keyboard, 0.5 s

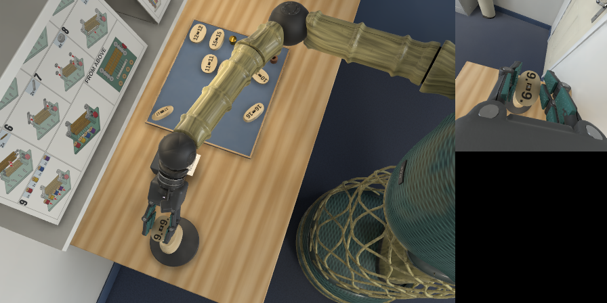R -173 1056 154, -25 71 -66, -94 -1 35, 45. Base. Camera 1369, 0 95 32, 100 0 0

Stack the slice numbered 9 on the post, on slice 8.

> f62 x8
